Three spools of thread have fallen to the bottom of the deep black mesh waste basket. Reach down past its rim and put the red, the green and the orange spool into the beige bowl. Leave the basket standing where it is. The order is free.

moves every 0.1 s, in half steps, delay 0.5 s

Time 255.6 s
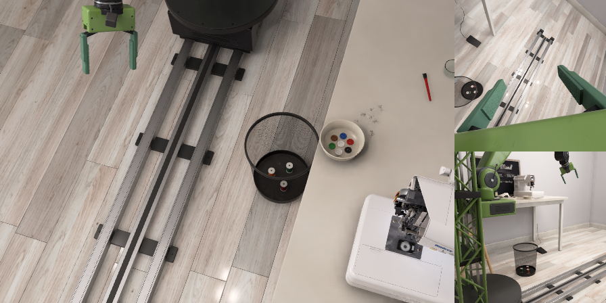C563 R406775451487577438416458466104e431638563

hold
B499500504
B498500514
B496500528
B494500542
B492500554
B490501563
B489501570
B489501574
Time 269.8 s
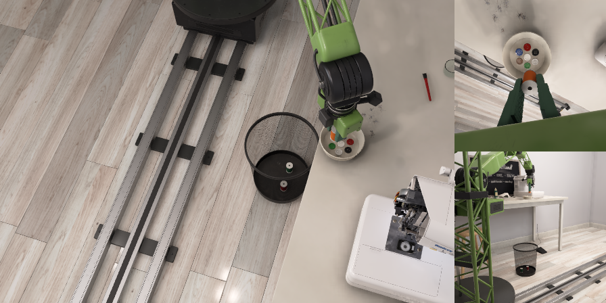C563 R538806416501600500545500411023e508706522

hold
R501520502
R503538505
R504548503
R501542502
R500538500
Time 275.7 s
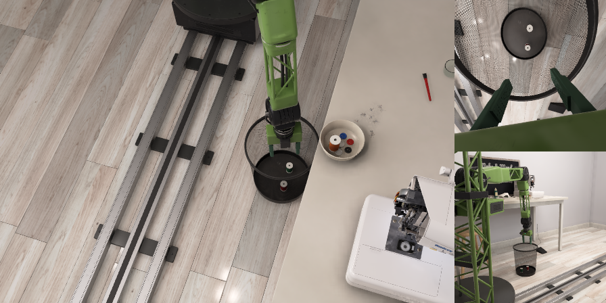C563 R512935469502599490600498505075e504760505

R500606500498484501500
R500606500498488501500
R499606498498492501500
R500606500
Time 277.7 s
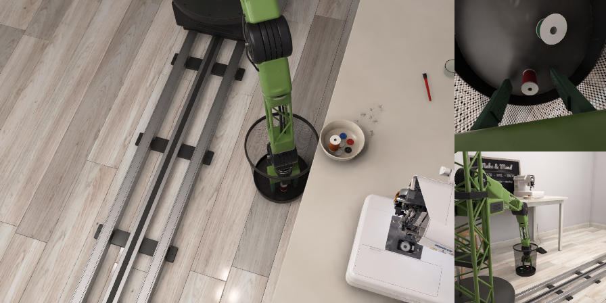C563 R512999469502599490598500522075e502837515

R500500500500500500461
R500500500
hold
hold
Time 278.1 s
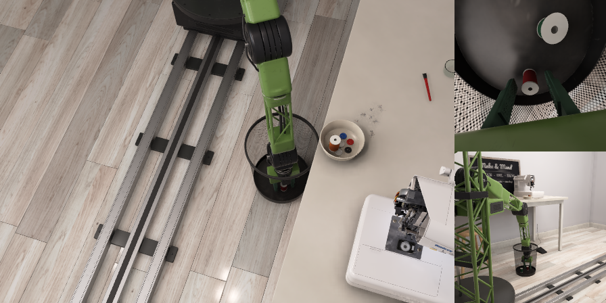C563 R512999468502599490598500522046e502837515

hold
hold
R500464500
R500428500
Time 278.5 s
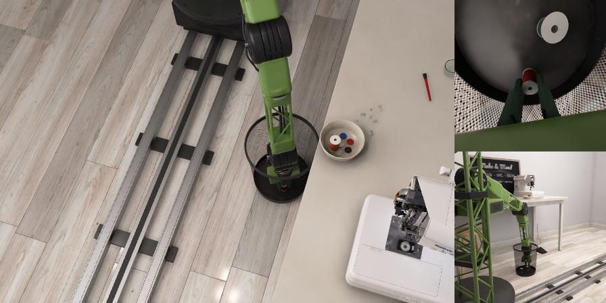C563 R512999468502599490597500522024e502837515

R501400497
R499396503
R500384500
R500384500
R500386500
R500386500
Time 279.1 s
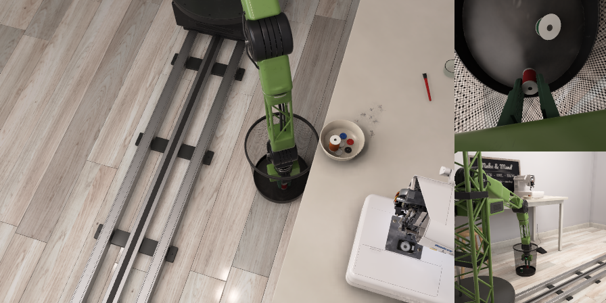C563 R512999468502599489597500522024e502829512

R500386500
R500386500500500500500
R501386497493500499500
R502386495485498497500
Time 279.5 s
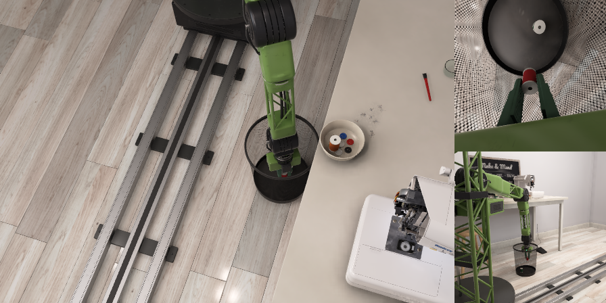C563 R512977468502599489597500522024e503803506

R501386493477496495500
R501384490470494496500
R503384489468490495500
R504384486467488498500
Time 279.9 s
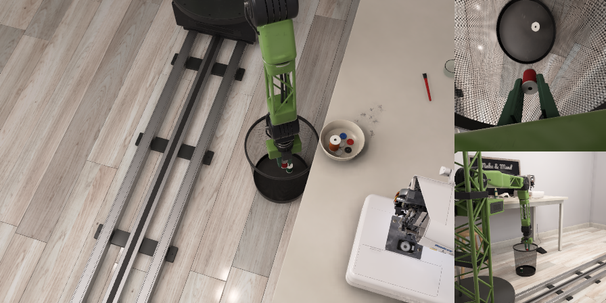C563 R512953468502599489597500522024e504778505

R502384487467488498500
R505382488468488499500
R503382489473488501500
R504384491481488503500
